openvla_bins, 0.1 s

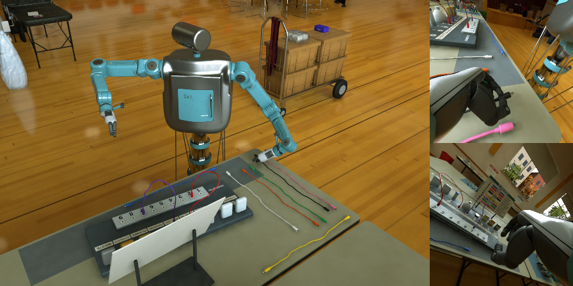R -490 -26 1832, 12 97 19, 30 15 -94, 9, tips 17 30 107, 18 64 108, 6 43 74. L 243 87 2158, -34 20 92, 79 -47 40, 1, tips 17 -35 106, 18 -57 108, 6 -45 63. Base. Camera 1244, 0 -85 -53

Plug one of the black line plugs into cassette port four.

128 128 128 128 128 128 24 128 128 128 128 128 128 128 128 128 125 114 118 127 128 128 0 128 128 128 128 128 128 128 128 128 128 128 128
